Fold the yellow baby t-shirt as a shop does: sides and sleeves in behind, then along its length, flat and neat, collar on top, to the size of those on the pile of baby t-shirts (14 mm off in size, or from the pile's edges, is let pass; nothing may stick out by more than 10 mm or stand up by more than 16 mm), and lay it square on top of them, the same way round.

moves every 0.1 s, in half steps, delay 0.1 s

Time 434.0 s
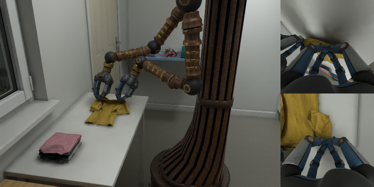C523 R431667636470591472447508584007t500484678i510499676m500511677r488500677e529601725 L468667629448583480572555542006t500513676i508501673m501488675r488499675e575622568

R499500482e486496490 L497498482 B500491500
R499500482 L499498482 B500491500
R499498484 L499498484 B500492500
R500498486 L500500486 B500493500
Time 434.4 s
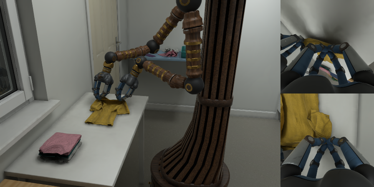C523 R431668636470591473447508584007t500484678i510499676m500511677r488500677e528600727 L467667629448583480572555542006t500513676i508501673m501488675r488499675e578622571

R500498486 L500500486 B500494500
R498498488 L500498486 B500494500
R498498490 L498498488 B500495500
R498498490 L499498492 B500495500
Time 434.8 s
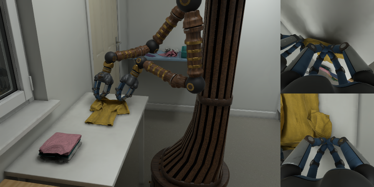C523 R431668636470591472447508584007t500484678i510499676m500511677r488500677e527600728 L467667629448583480572555542006t500513676i508501673m501488675r488499675e580621573

R500498490 L501498492 B500496500
R501498492 L501498494 B500497500
R501498496 L501500494 B500497500
R501498496
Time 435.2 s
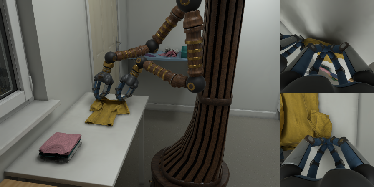C523 R431667636470591472447508584007t500484678i510499676m500511677r488500677e526599728 L467667629448583480572555542006t500513676i508501673m501488675r488499675e581621574

L502498498 B500498500
R502498498 L502498498
hold
hold
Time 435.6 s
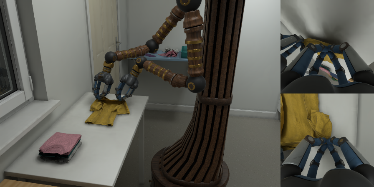C523 R431667636470591472447508584007t500484678i510499676m500511677r488500677e526599729 L467667629448583480572555542006t500513676i508501673m501488675r488499675e582621575

R503498506 L503498506
R502498514498500500500 L502498514498500500500
R501500518 L503500520
R501500522498500500500 L503500522498500500500
